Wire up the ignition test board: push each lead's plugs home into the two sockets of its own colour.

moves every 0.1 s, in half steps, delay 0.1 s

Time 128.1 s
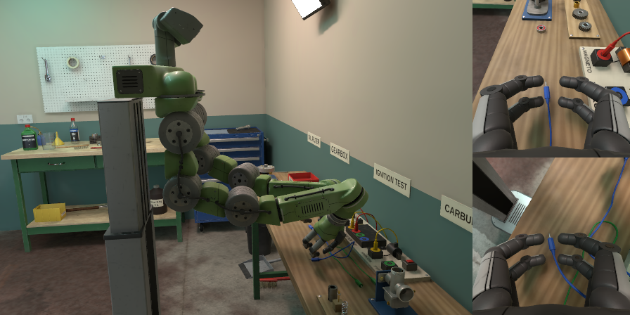C512 R559638536472585544584500554014t518485630i518515630m482515630r482485630e500589509 L571636606494564577600500508021t518519631i518481631m482481631r482519631e503589587

R500518509498516499500t500511494i500484491m500484491r500517491
R499518506501512498500t500500499i500497499m500497499r500503499
R499514502501506498500t500496503i500506504m500506504r500494504
R497508501
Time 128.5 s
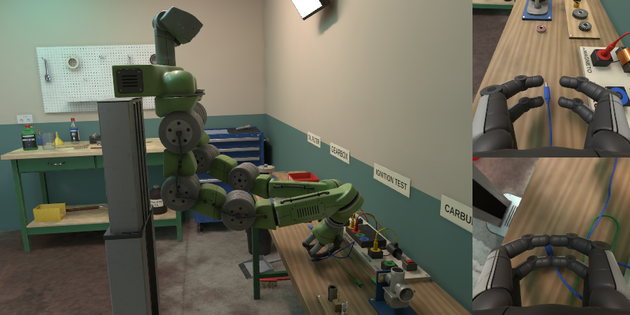C512 R560642537478586546590499544000t518490627i518506626m482507626r482493626e497593509 L571636606494564577600500508021t518519631i518481631m482481631r482519631e503588587

R497504501
hold
Rt500499500
Ri500501500
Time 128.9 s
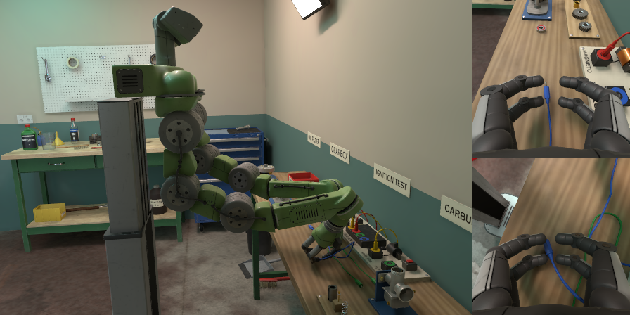C512 R560643537478586546590499544013t518486630i518514631m482514631r482486631e496594509 L571636606494564577600500508021t518519631i518481631m482481631r482519631e503588587

hold
hold
R500498500
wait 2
R498498499
hold
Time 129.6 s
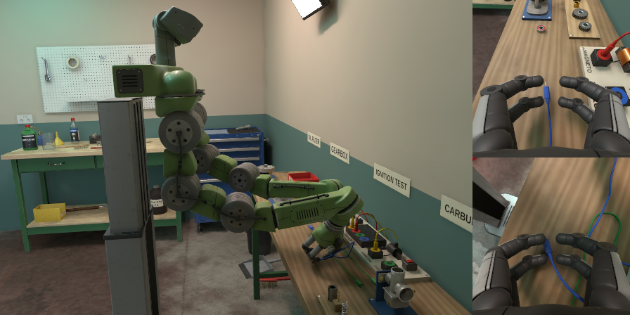C512 R560643537478586546590499544013t518485630i518515631m482514631r482486631e497593509 L571636606494564577600500508021t518519631i518481631m482481631r482519631e503588587

hold
hold
Rt500505500i500495500m500495500r500505500
hold
Rt500505500i500495500m500495500r500505500
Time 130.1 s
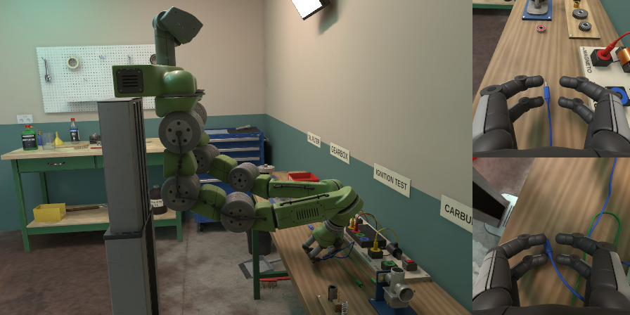C512 R560643537478586546590499544009t518488630i518513631m482512631r482487631e497593509 L571636606494564577600500508021t518519631i518481631m482481631r482519631e503588587

Rt500504500i500495500m500495500r500505500
Rt500503500i500495500m500495500r500500499
Rt500503500i500495500m500495500r500499500
Rt500504500i500495499m500500499
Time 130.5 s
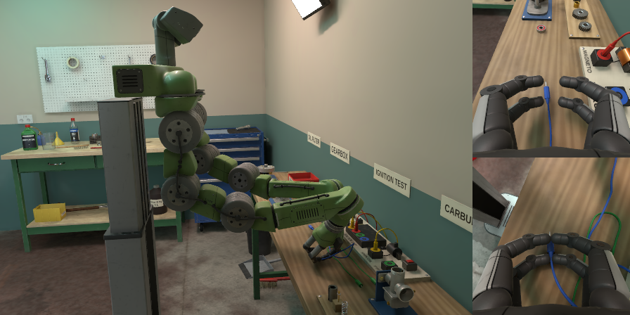C512 R560643537478586546590499544000t518493631i518507631m482507631r482489631e497593509 L571636606494564577600500508021t518519631i518481631m482481631r482519631e503588587

Rt500504500i500494499
Rt500505499i500494499
Rt500505499
Rt500504499i500496498
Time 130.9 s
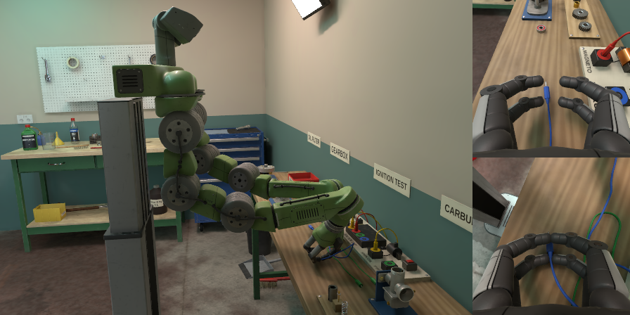C512 R560643537478586546590499544000t518494632i518506633m482508630r482489631e497593509 L571636606494564577600500508021t518519631i518481631m482481631r482519631e503588587

Rt500508494i500487491m500489494r500511494
Rt500517486i500474478m500477483r500524483
Rt500520482i500470472m500473478r500528478
Ri500470473m500473477r500528477
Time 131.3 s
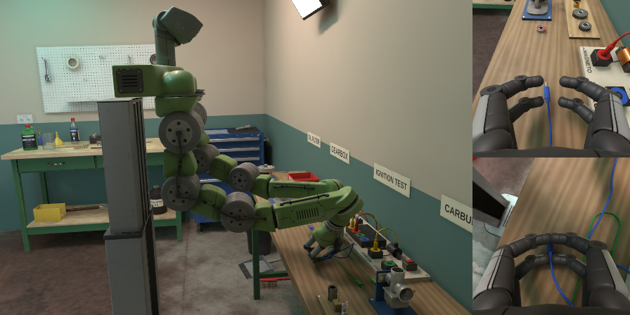C512 R560643537478586546590499544000t518496631i518505632m482507630r482490631e497593509 L571636606494564577600500508021t518519631i518481631m482481631r482519631e503588587

Ri500470473m500472477r500529476
Rt500520483i500469472m500472476r500530475
Rr500530474
Rt500520482i500468471m500471475r500531473
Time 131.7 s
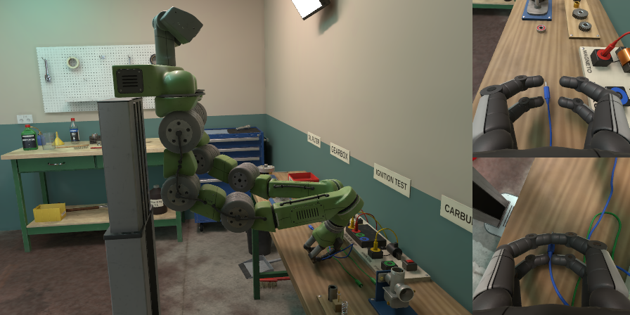C512 R560643537478586546590499544000t518496631i518505631m482506629r482490631e497593509 L571636606494564577600500508021t518519631i518481631m482481631r482519631e503588587

Rt500521482i500468470r500531472
Rt500521481i500468469r500527476
Ri500467468m500473475r500528475
Rt500522480m500472475
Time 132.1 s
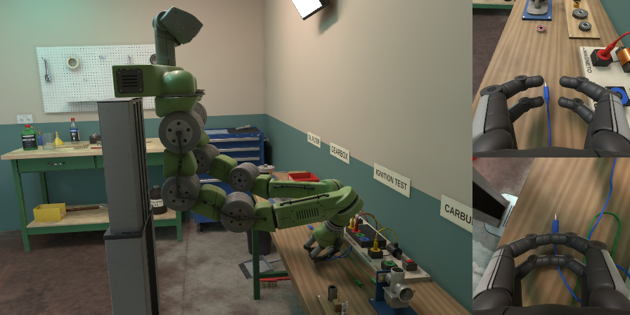C512 R560643537478586546590499544000t518496631i518505631m482504628r482494629e497593509 L571636606494564577600500508021t518519631i518481631m482481631r482519631e503588587

Ri500466467m500472474r500529474
Rt500523479i500466466m500471473
Ri500466465m500471472r500530472
Rt500523478i500465464
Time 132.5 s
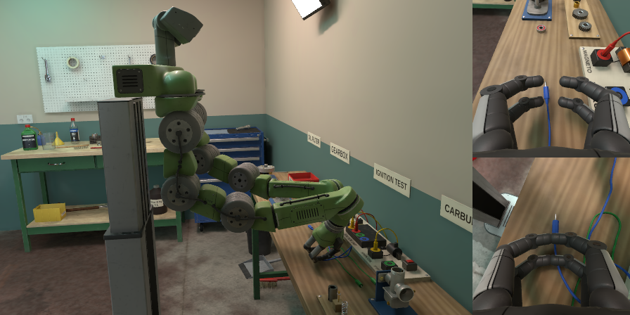C512 R560643537478586546590499544000t518496631i518505631m482504628r482494629e497593509 L571636606494564577600500508021t518519631i518481631m482481631r482519631e503588587

Rt500520482i500469470m500474477r500527477 L497498507
Rt500506492i500486487m500490491r500512491 L496498518
R496494505t500490499i500507497m500509500r500494500 L496500524
R495486511t500485501i500514500m500515502r500487502 L496500524
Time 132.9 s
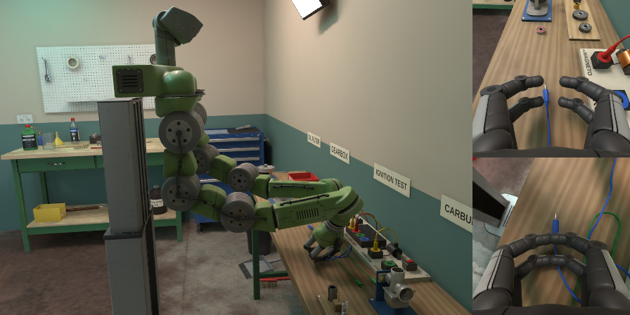C512 R560643537478586546590499544000t518493629i518505629m482505628r482493628e497593509 L571636609494564577600500508021t518519631i518481631m482481631r482519631e502589588

R496482514507502503500t500487502 L495498517
R495482515518504508500t500493501i500510502 L497498507
R495484515526506511500
R496486514529506513500r500499500
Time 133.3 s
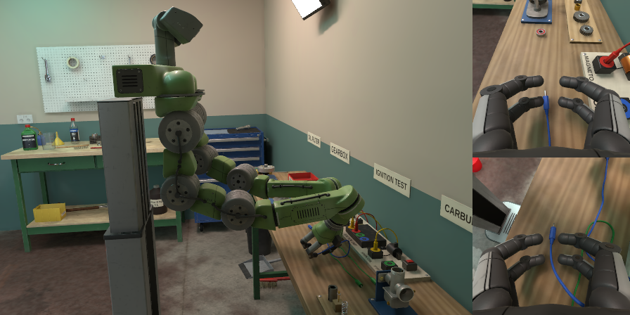C512 R559639541475579556591499542021t518481630i518518631m482518630r482481631e498591508 L571636611494564577600500508021t518519631i518481631m482481631r482519631e502590589

R497490512527506512500
R497492512521506512500
R496494514516504509500
R495496515511502505500
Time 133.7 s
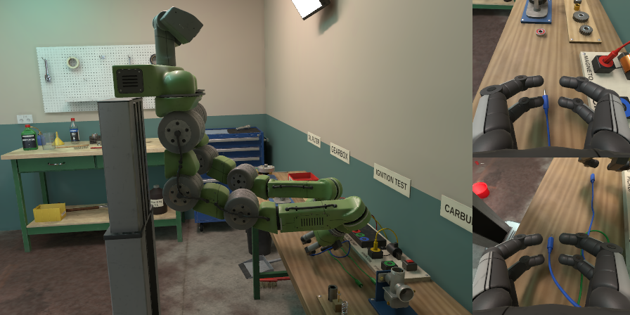C512 R559637544471566569593500538022t518481630i518519631m482519630r482481631e500590506 L571636611494564577600500508021t518519631i518481631m482481631r482519631e502590589

R495496511
hold
hold
hold
hold
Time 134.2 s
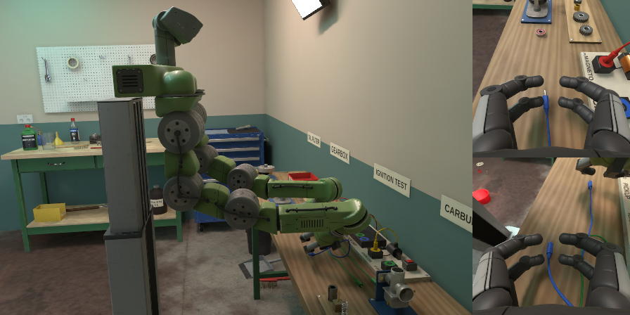C512 R559637545471564571593500538022t518481630i518519631m482519630r482481631e500590506 L571636611494564577600500508021t518519631i518481631m482481631r482519631e502590589

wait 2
R496502505498502499500t500504500i500497500m500497500r500503500
R493506506493502497500t500504499i500495498m500496498r500505498
R490508507485504493500t500512494i500483491m500483491r500517491
R491508505478506490500t500500499i500499500m500499500r500501500
R493512506472508490500t500508496i500488494m500488494r500512494
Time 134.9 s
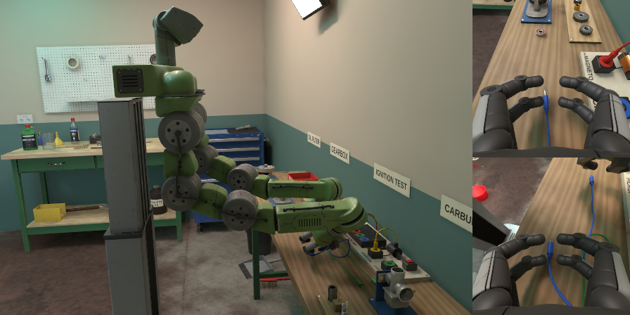C512 R558639546475571566594500535004t518489627i518509626m482509626r482491626e495592508 L571636611494564577600500508021t518519631i518481631m482481631r482519631e502590589

R495512506470510489500t500496504i500506505m500506505r500494505
R495512506474510490500
R496512505479508493500
R497510501486504496500
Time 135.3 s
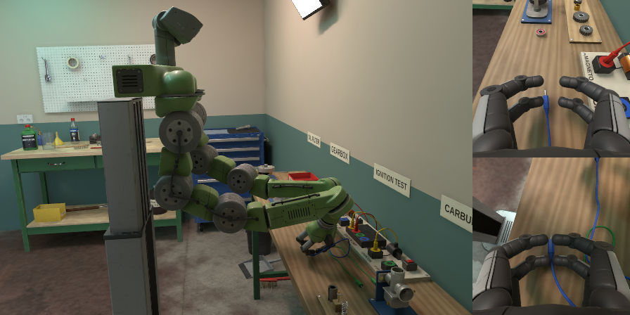C512 R557642546485584552596500529010t518486630i518512630m482512630r482488630e490595511 L571636611494564577600500508021t518519631i518481631m482481631r482519631e502590589

R497508501
hold
hold
hold
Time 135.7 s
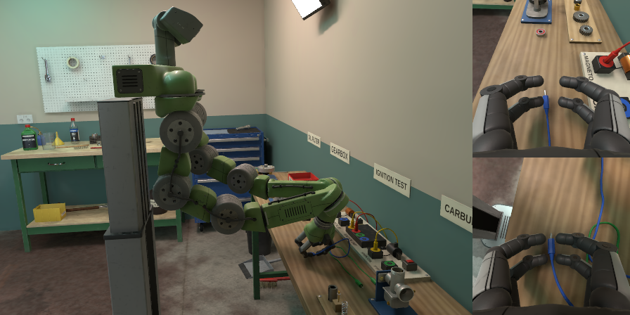C512 R558644546486586549596500528013t518485631i518514631m482514631r482486631e489595511 L571636611494564577600500508021t518519631i518481631m482481631r482519631e502590589

hold
hold
R500500500
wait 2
R497498501
hold
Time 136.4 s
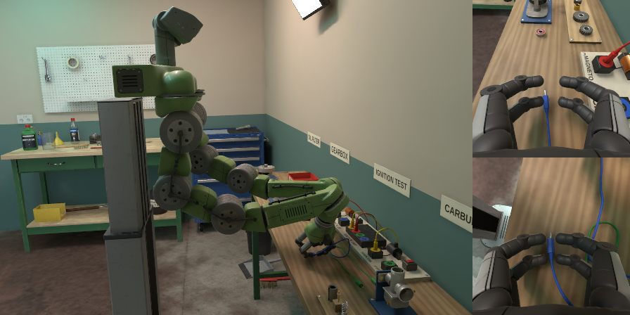C512 R558644546486586549596500528013t518485631i518514631m482514631r482486631e489595511 L571636611494564577600500508021t518519631i518481631m482481631r482519631e502590589

Rt500504500i500497500m500497500r500503500
Rt500506500i500495500m500495500r500505500
Rt500506500i500495500m500495500r500505500
Rt500505500i500495500m500495500r500505500
Rt500504500i500495500m500495500r500505500
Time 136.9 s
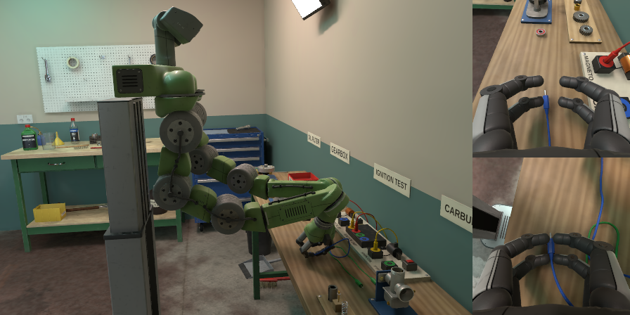C512 R558644546486586549596500528003t518491631i518510631m482510631r482490631e489595511 L571636611494564577600500508021t518519631i518481631m482481631r482519631e502590589

Rt500504500i500495500m500500499r500500499
Rt500504500i500494500m500500499r500500499
Rt500505499i500494499
Rt500506499i500493499
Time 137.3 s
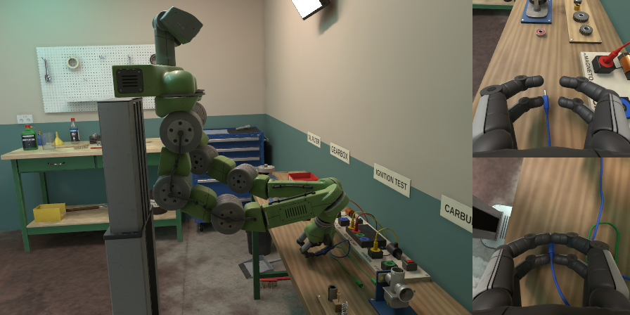C512 R558644546486586549596500528000t518495632i518507633m482510631r482490631e489595511 L571636611494564577600500508021t518519631i518481631m482481631r482519631e502590589

Rt500507494i500488492m500490494r500510494
Rt500515486i500476479m500477483r500523483
Rt500524476i500465463m500467469r500534469
Rt500525475i500464460m500464464r500536464
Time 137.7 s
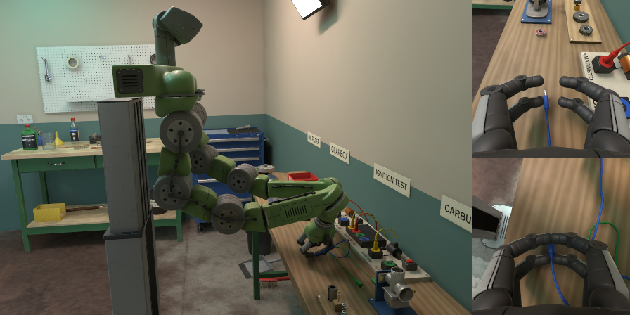C512 R558644546486586549596500528000t518496630i518506631m482509630r482491631e489595511 L571636611494564577600500508021t518519631i518481631m482481631r482519631e502590589

Ri500464462m500464465
hold
Rm500464464r500536463
Rt500524477
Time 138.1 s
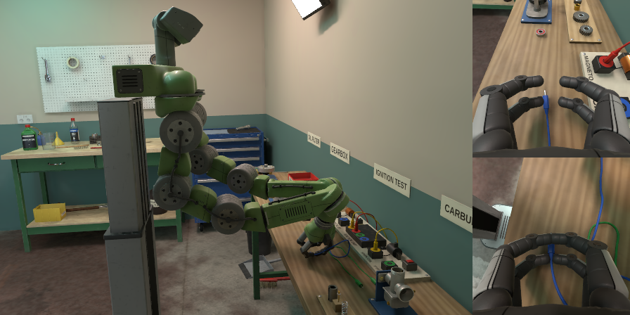C512 R558644546486586549596500528000t518497630i518505631m482509631r482490631e489595511 L571636611494564577600500508021t518519631i518481631m482481631r482519631e502590589

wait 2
R497492501 L497484501
R497486501 L499464502
R497474501 L506440501
R497464501 L517420501500502500500
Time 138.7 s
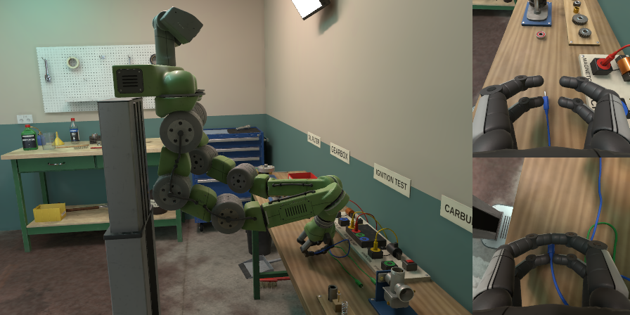C512 R558642546486586549596500528000t518497630i518505631m482509631r482490631e489595511 L571632611494564577600500508021t518519631i518481631m482481631r482519631e502589589

R499452497502498495500e503488499 L544410504
R502444495505496489500e498490495 L565412502500504500500
R515440485508494482500e501490492 L558416493500506500500
R527442475510494478500e508492488 L530434483500506500500
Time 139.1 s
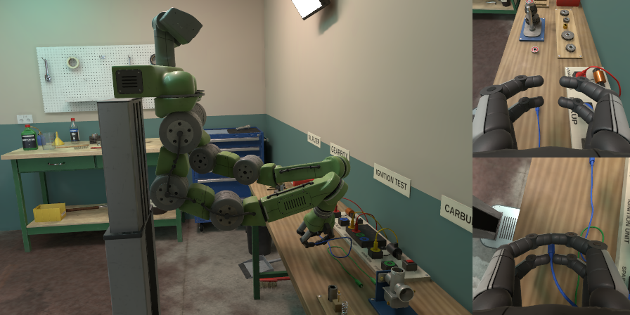C512 R558633546489586550596495529000t518497630i518505631m482509631r482490631e489592510 L580615611496564577600500506021t518519631i518481631m482481631r482519631e510580588

R533460464512494479500 L487498481500506500500
R538480460512494479500 L452562485500506500500
R537496462508494482500 L430592491500506500500
R532502468506496487500 L428588494
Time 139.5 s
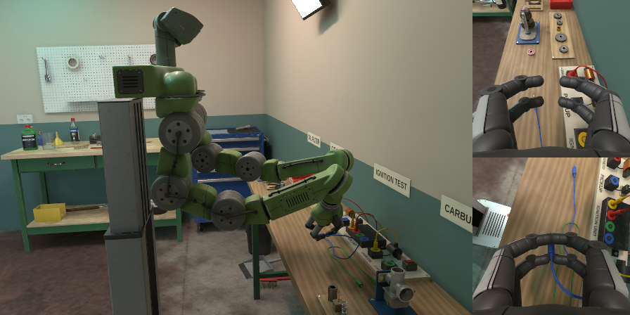C512 R567624538501582557591476533000t518497630i518505631m482509631r482490631e492592507 L578616607499564577600500501021t518519631i518481631m482481631r482519631e504584587

R526506476503498493500 L451580498500502500500
R522506481502500495500 L478572499500502500500
R515506487 L495556502500502500500
R509504491 L497536501
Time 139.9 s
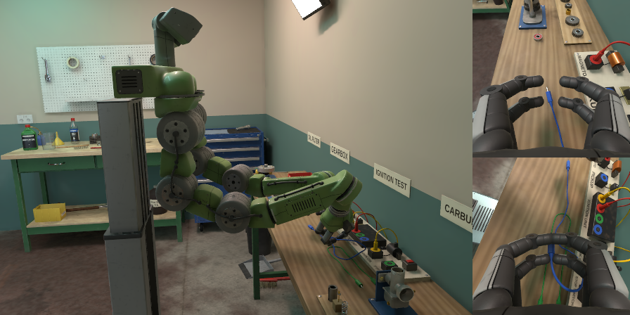C512 R573625532504580560589470533000t518497630i518505631m482509631r482490631e495592505 L570632606501564577600500499021t518519631i518481631m482481631r482519631e498592588

R504500495 L497516501
hold
hold
hold
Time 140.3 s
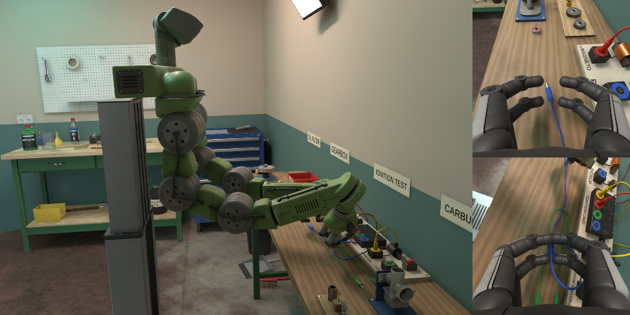C512 R574626531505580560590470533000t518497630i518505631m482509631r482490631e496592504 L570636606501564577600500498021t518519631i518481631m482481631r482519631e498592588

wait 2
R497498501
Lt500497500i500503500m500503500r500497500
L497502501t500497499i500505498m500505498r500495498
L499506502t500488493i500517490m500517490r500483490
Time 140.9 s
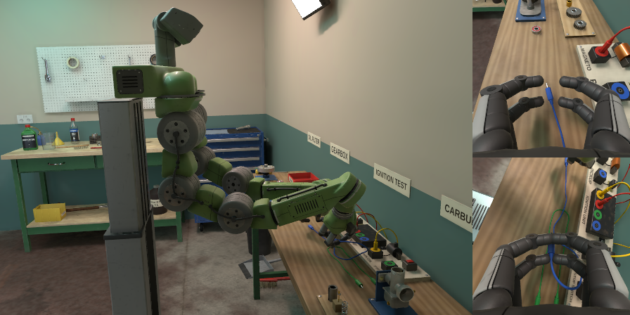C512 R574626531505580560590470533000t518497630i518505631m482509631r482490631e496592504 L570636606501564577600500498018t518517631i518483631m482482631r482518631e498592588

L499512502500502500500t500500499i500501499m500501499r500498499
L502518501500504500500t500492496i500512494m500512494r500488494
L502524501498506499500t500504504i500493505m500494505r500506505
L500526500498506499500i500495504m500495504
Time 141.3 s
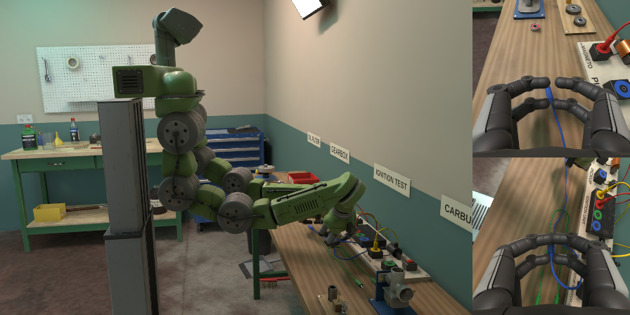C512 R574626531505580559590470533000t518497630i518505631m482509631r482490631e496592504 L570639606502564577600500496001t518510627i518493626m482493626r482507626e497594588

L497524501
L497518501
L497512501
L497506501
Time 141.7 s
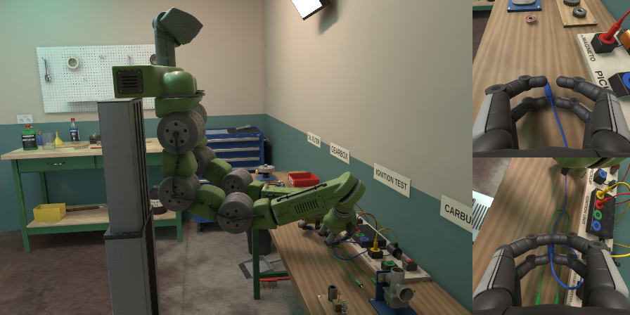C512 R574626531505580559590470533000t518497630i518505631m482509631r482490631e496592504 L570644606504564576600500494012t518514631i518486630m482486630r482514630e497595588

L497504501
hold
hold
Lr500501501
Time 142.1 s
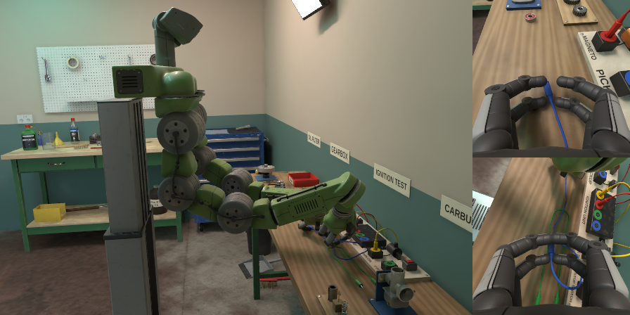C512 R574626531505580559590470533000t518497630i518505631m482509631r482490631e496592504 L571645606504565576600500494012t518515631i518486630m482486630r482514630e497595589

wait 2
Lt500494500i500505501m500504501r500496501
Li500505500
Li500505500m500505500r500495500
L497502503t500496500i500506500m500505500r500495500
Lt500496500i500505500m500505500r500495500
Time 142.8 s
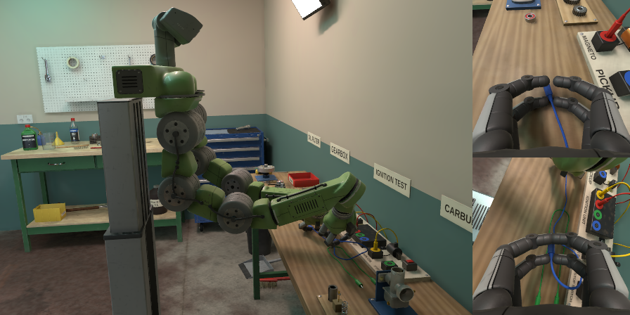C512 R574626531505580560590470533000t518497630i518505631m482509631r482490631e496592504 L571644606504565576600500494002t518509631i518491631m482489631r482510631e497595589

Lt500496500i500505500m500500499r500495500
Lt500496500i500506500m500499500r500500499
Lt500495499i500506499r500500499
Lt500494499
